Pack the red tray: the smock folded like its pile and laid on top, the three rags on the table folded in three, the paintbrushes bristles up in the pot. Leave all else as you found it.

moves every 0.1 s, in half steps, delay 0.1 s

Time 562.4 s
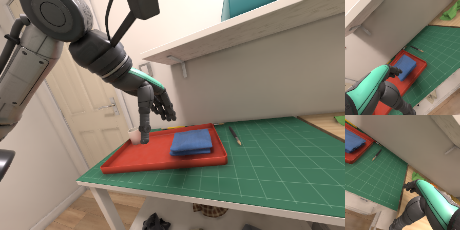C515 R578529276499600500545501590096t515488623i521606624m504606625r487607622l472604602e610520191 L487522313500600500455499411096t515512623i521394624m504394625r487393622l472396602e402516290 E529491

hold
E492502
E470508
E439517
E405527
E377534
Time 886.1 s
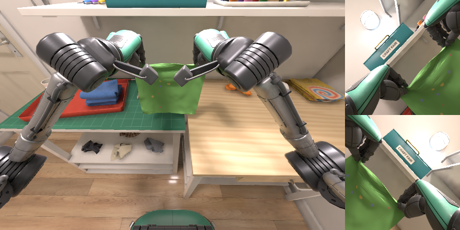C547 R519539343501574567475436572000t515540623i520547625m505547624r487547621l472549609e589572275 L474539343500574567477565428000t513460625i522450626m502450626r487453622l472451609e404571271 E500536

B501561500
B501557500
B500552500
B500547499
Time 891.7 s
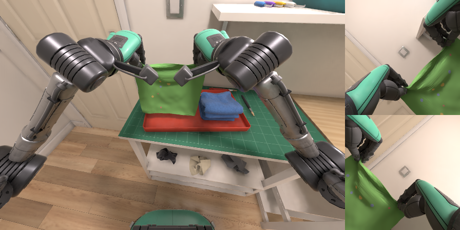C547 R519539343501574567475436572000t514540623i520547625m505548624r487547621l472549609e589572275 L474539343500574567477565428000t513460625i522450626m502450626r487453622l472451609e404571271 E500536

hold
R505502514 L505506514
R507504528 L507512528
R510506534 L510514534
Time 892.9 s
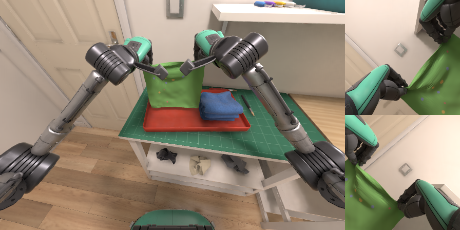C547 R522542359500574567474435572000t514540623i520547625m505548624r487547621l472549609e589572275 L477546359500574567477565428000t513460625i522450626m502450626r487453622l472451609e410573274 E500536

R504510536 L502514534
R504512536 L502514534
R502512534 L502514536
R502512534 L502514536
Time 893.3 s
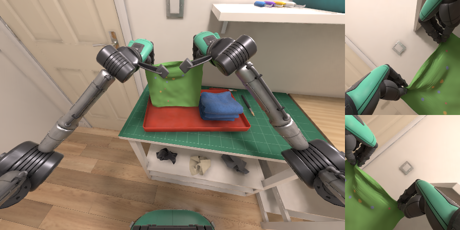C547 R522545367500574567474435572000t514540623i520547625m505548624r487547621l472549609e587572276 L477549367500574567477565427000t513460625i522450626m502451626r487453622l472451609e412573275 E500536

R504512532 L502512532e504494508
R503506520 L501506520
hold
hold
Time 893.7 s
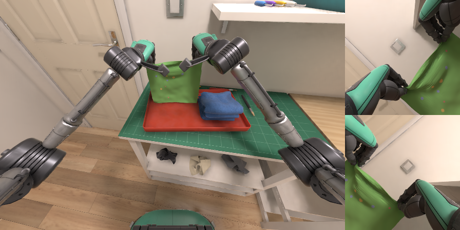C547 R522547372500574567474435572000t514540623i520547625m505548624r487547621l472549609e586572277 L477551372500574567477565428000t513460625i522450626m502451626r487453622l472451609e413572276 E500536

R500498498
hold
hold
hold
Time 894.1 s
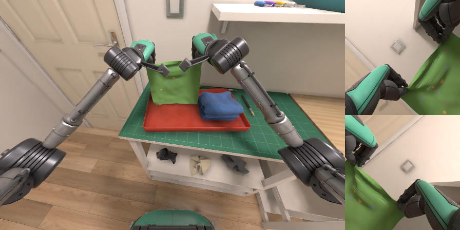C547 R522547372500574567474435572000t514540623i520547625m505548624r487547621l472549609e585572278 L477551372500574567477565428000t513460625i522450626m502451626r487453622l472451609e413572276 E500536

hold
hold
hold
hold
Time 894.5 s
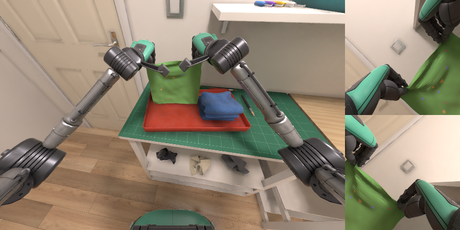C547 R522547372500574567474435572000t514540623i520547625m505548624r487547621l472549609e585572278 L477551372500574567478565428000t513460625i522450626m502451626r487453622l472451609e413572276 E500536

hold
hold
hold
hold
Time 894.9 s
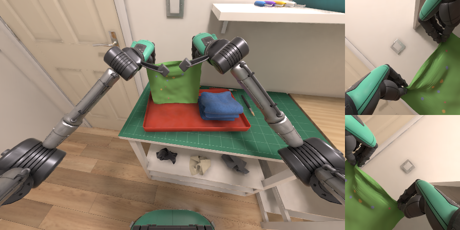C547 R522547372500574567474435572000t514540623i520547625m505548624r487547621l472549609e585572278 L477551372500574567478565428000t513460625i522450626m502451626r487453622l472451609e413572276 E500536

hold
hold
hold
hold
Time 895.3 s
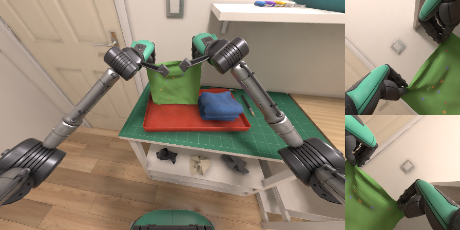C547 R522547372500574567474435572000t514540623i520547625m505548624r487547621l472549609e585572278 L477551372500574567478565428000t513460625i522450626m502451626r487453622l472451609e413572276 E500536

hold
hold
hold
hold
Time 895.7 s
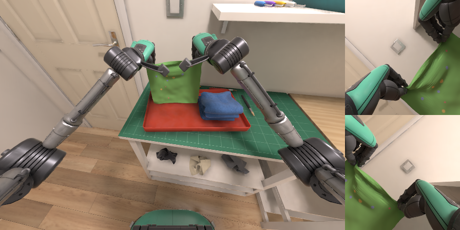C547 R522547372500574567474435572000t514540623i520547625m505548624r487547621l472549609e585572278 L477551372500574567478565428000t513460625i522450626m502451626r487453622l472451609e413572276 E500536

hold
hold
hold
hold
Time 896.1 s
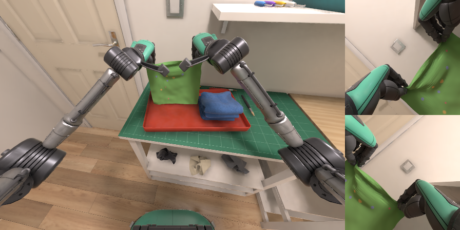C547 R522547372500574567474435572000t514540623i520547625m505548624r487547621l472549609e585572278 L477551372500574567478565428000t513460625i522450626m502451626r487453622l472451609e413572276 E500536

hold
hold
hold
hold
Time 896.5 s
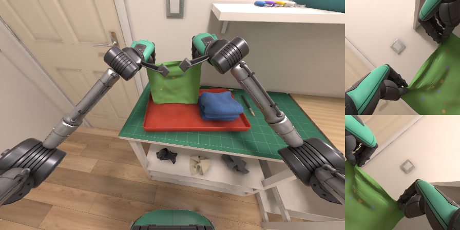C547 R522547372500574567474435572000t514540623i520547625m505548624r487547621l472549609e585572278 L477551372500574567478565428000t513460625i522450626m502451626r487453622l472451609e413572276 E500536

hold
R498514502 L496512500
R496526502e504506492 L494524502
R494532496 L494528496
R495526486500500500500 L495526488
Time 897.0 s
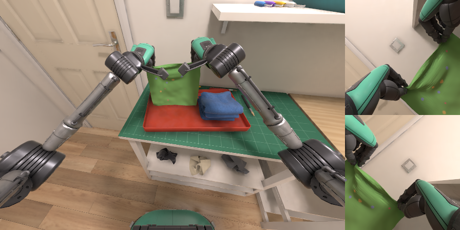C547 R522550373500574567474435572000t514540623i520547625m505548624r487547621l472549609e586573277 L477555372500574567478565428000t513460625i522450626m502451626r487453622l472451609e412573275 E500536

R497526478 L497526478
R499524474498500500500 L499524474498500500500
R499522472496500500500 L497522472496500500500
R498520470496500500500 L497520472496500500500
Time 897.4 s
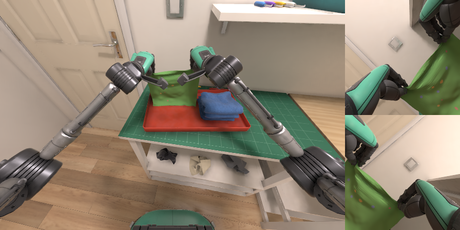C547 R521556367500575566474436572000t514540623i520547625m505548624r487547621l472549609e588577273 L476561367500575566478564427000t513460625i522450626m502450626r487453622l472451609e410577270 E500536

R498520470494500500500 L496518470496500500500
R498520470494500500500 L498520470494500500500
R498520470494500500500 L498520470494500500500
R498520470494500500500 L498522470494500500500
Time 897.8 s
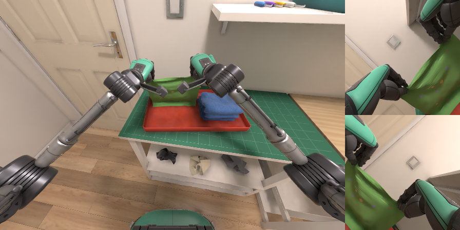C547 R521560362500577564474438575000t514540623i520547625m505548624r487547621l472549609e589578270 L476564362500577564478562425000t513460625i522450626m502450626r487453622l472451609e408579268 E500536

R499520472494500500500 L496520470494500500500
R497520472494500500500 L497522472492500500500
R499522472492500500500 L499522472492500500500
R499524472492500500500 L499524472492500502500
